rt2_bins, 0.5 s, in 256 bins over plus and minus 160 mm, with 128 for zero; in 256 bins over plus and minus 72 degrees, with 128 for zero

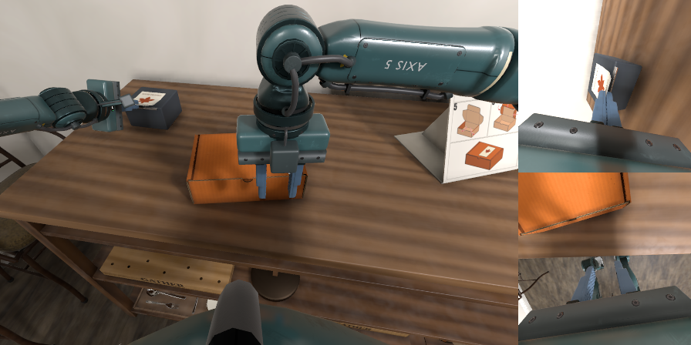R 370 -51 147, -1 0 -100, -3 -100 0, 36. L 735 288 97, 86 -23 -46, -44 11 -89, 0. Base. Head -4 45. Camera 112 -6 444, 70 -5 -71, -7 -100 0

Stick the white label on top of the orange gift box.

0 135 127 129 128 128 128 172 106 108 180 129 128 131 255 128 128 128 128 128
